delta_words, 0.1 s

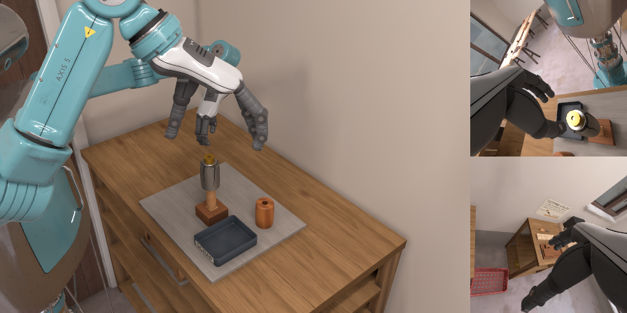R -30 331 516, 0 100 0, 99 0 -12, 96, tips 15 -12 123, 21 106 124, 4 106 125. L -78 686 1061, 0 100 0, 31 0 95, 47, tips 15 -16 124, 24 -78 125, 6 -79 125. Base. Camera 1005, 0 58 81, 100 1 0

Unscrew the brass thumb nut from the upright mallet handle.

R right 0 L left 1 down 11 tipaway 0 open 1t500500500i500500500m500501501
